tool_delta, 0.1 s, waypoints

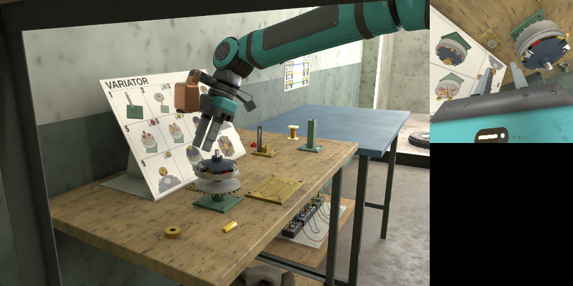R -36 227 831, -37 90 -22, 51 0 -86, 40. Camera 344, -1 26 97, 100 2 0

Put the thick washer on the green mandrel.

R523482544496500490500
